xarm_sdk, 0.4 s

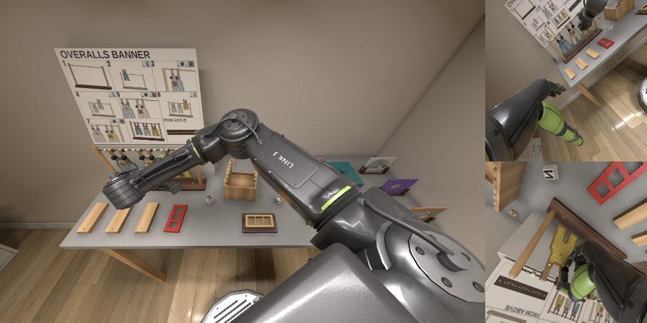R 591 -16 171, 87 -48 10, 14 4 -99, 4, tips 19 32 107, 19 59 108, 6 45 63, -10 43 56, -22 41 51. L 328 484 239, 0 -1 -100, -81 58 -1, 96, tips 15 12 123, 21 -106 124, 4 -106 125, -13 -107 122, -28 -104 102. Base. Head -30 44. Camera 93 -37 563, 62 -36 -69, -49 -87 0
right.set_servo_cartesian([591.3, -15.6, 171.0, -84.3, 5.9, -118.3])
right.set_gripper_position(39)
right.move_thumb(19.1, 32.3, 107.0)
right.move_index(18.5, 58.7, 107.8)
right.move_middle(6.1, 44.9, 62.6)
right.move_ring(-10.1, 43.2, 55.6)
right.move_little(-21.9, 41.5, 50.9)
left.set_servo_cartesian([327.8, 483.6, 239.3, -179.4, -0.3, -125.7])
left.set_gripper_position(850)
left.move_thumb(15.0, 12.0, 123.1)
left.move_index(21.1, -105.6, 124.2)
left.move_middle(4.0, -106.2, 125.3)
left.move_ring(-12.5, -106.9, 121.5)
left.move_little(-28.1, -104.4, 102.2)
base.move(0.0, 0.0, 0.0)
head.move(-29.6, 44.0)

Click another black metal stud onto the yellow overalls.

right.set_servo_cartesian([603.0, -20.0, 171.4, -71.7, 5.8, -116.6])
right.set_gripper_position(0)
right.move_thumb(19.0, 37.3, 104.9)
right.move_index(20.1, 50.2, 102.4)
right.move_middle(6.1, 44.9, 62.5)
right.move_ring(-10.4, 42.7, 55.7)
right.move_little(-21.3, 40.7, 51.1)
left.set_servo_cartesian([327.7, 483.4, 239.0, -179.5, -0.3, -125.7])
